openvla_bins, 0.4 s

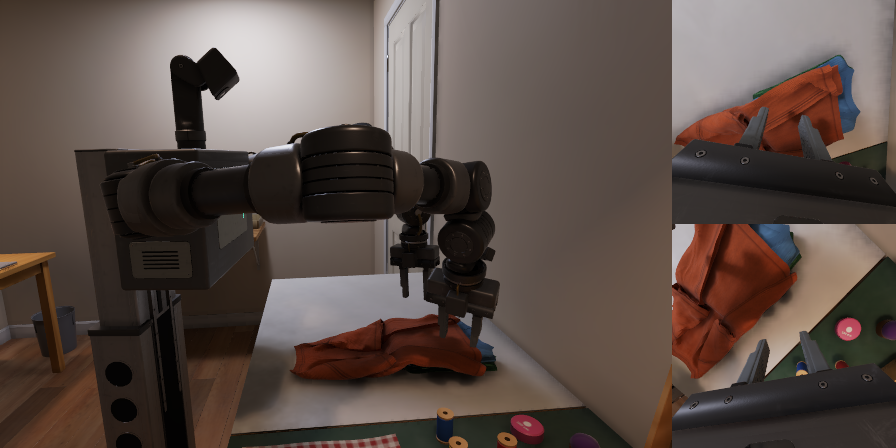R 225 202 680, 9 89 45, 86 16 -49, 44. L 199 173 923, 7 99 14, 85 1 -52, 43. Base. Camera 468, -2 -98 -18

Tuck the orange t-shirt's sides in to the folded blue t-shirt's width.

100 129 129 122 177 155 94 99 133 114 134 183 138 91 128 128 128
